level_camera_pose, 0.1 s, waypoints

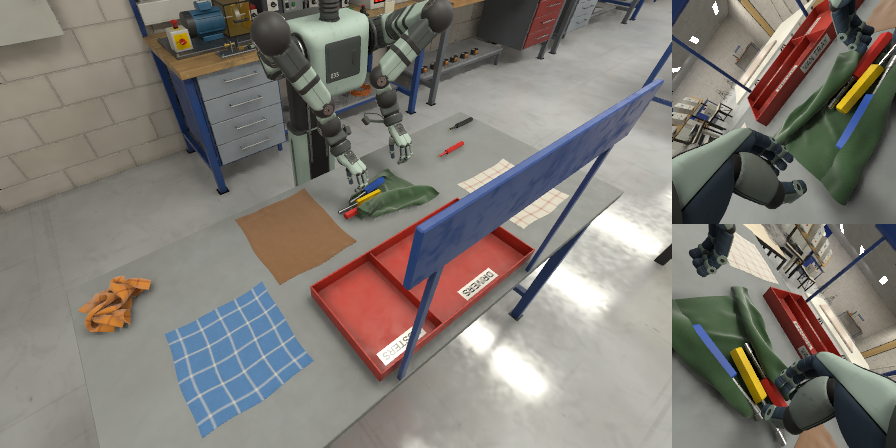R 57 693 847, 0 100 0, 77 0 -64, 25, tips 13 20 104, 18 58 105, 4 58 105, -11 58 102. L 203 694 984, -1 100 0, -57 -1 82, 25, tips 13 -21 105, 18 -58 105, 3 -58 105, -10 -58 102. Base. Camera 770, -1 72 69, 100 1 0
R514673462500600500577500436025t500500500i500500500m500500500r500500500 L551673496499600500443499582025t500500500i500500500m500500500r500500500 B500500500

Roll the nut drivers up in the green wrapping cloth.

R515673458500600500582500443025t500499500m500500501 L553673493499600500454499589024i500499500m500500499
